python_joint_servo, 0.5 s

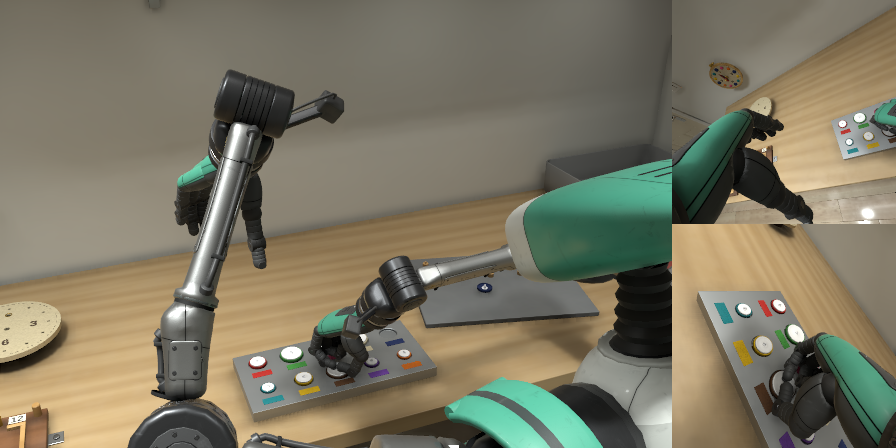R joints 101 17 -87 99 -127 75 -113, 537 95 855, 1 2 -100, 94 34 2, 0, tips 17 38 100, 21 54 102, 7 44 71, -10 40 63, -21 39 57. L joints 121 59 -49 102 84 -115 38, 465 284 1186, 0 0 -100, -100 0 0, 96, tips 15 12 123, 21 -106 124, 4 -106 125, -13 -107 122, -28 -104 102. Torso joints 147. Base. Camera -242 613 1578, 75 -50 -44, -57 -82 -3
right.servo_j([1.755, 0.300, -1.514, 1.737, -2.224, 1.308, -1.978])
right.gripper.move(0.000)
right.move_thumb(0.017, 0.038, 0.100)
right.move_index(0.021, 0.054, 0.102)
right.move_middle(0.007, 0.044, 0.071)
right.move_ring(-0.010, 0.040, 0.063)
right.move_little(-0.021, 0.039, 0.057)
left.servo_j([2.114, 1.028, -0.852, 1.779, 1.463, -2.001, 0.660])
left.gripper.move(0.096)
left.move_thumb(0.015, 0.012, 0.123)
left.move_index(0.021, -0.106, 0.124)
left.move_middle(0.004, -0.106, 0.125)
left.move_ring(-0.013, -0.107, 0.122)
left.move_little(-0.028, -0.104, 0.102)
torso.move(0.147)
base.move(0.000, 0.000, 0.000)

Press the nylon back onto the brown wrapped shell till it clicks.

right.servo_j([1.733, 0.293, -1.539, 1.720, -2.240, 1.292, -1.978])
right.gripper.move(0.002)
right.move_thumb(0.017, 0.033, 0.106)
right.move_index(0.019, 0.057, 0.107)
right.move_middle(0.007, 0.044, 0.065)
right.move_ring(-0.010, 0.042, 0.058)
right.move_little(-0.021, 0.041, 0.054)
left.servo_j([2.117, 1.023, -0.855, 1.766, 1.457, -2.000, 0.653])
torso.move(0.146)
